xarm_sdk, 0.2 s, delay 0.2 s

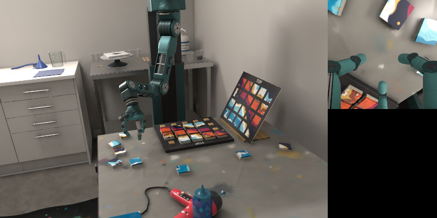R 409 -266 74, 0 1 -100, -97 -23 0, 70, tips 0 -44 153, 38 22 152, -38 22 152. Base. Camera 1679 -319 705, -92 15 -37, 18 98 -6
arm.set_servo_cartesian([409.1, -265.9, 73.6, 180.0, 0.7, -76.6])
arm.set_gripper_position(405)
arm.move_thumb(0.0, -43.8, 152.6)
arm.move_index(37.5, 21.7, 152.3)
arm.move_middle(-37.6, 21.7, 152.4)
base.move(0.0, 0.0, 0.0)

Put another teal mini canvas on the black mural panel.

arm.set_servo_cartesian([452.1, -353.3, 70.1, 180.1, -0.2, -93.8])
arm.set_gripper_position(408)
arm.move_thumb(0.0, -43.7, 152.6)
arm.move_index(38.0, 21.6, 152.4)
arm.move_middle(-38.1, 21.7, 152.5)
base.move(0.2, 0.0, 0.0)
